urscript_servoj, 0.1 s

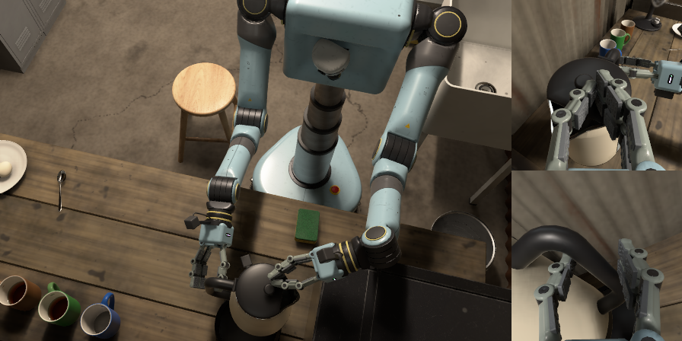R joints 37 -5 85 3 -40 -157, 765 -183 1058, 98 10 -18, -1 -87 -50, 48. L joints 66 -9 56 51 -74 130, 737 -35 1158, 42 -84 -34, -89 -45 1, 0. Torso joints 435. Camera 952 -24 2104, -43 -11 -90, -24 97 0
servoj([0.6403, -0.0885, 1.4881, 0.0553, -0.7033, -2.7372]) # right
rq_move(138) # right
servoj([1.1449, -0.1540, 0.9697, 0.8907, -1.2895, 2.2699]) # left
rq_move(255) # left
set_torso([0.435])

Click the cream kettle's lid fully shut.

servoj([0.6371, -0.0848, 1.5023, 0.0784, -0.7043, -2.6886]) # right
rq_move(152) # right
servoj([1.1622, -0.1615, 1.0109, 0.8285, -1.3304, 2.3451]) # left
rq_move(157) # left
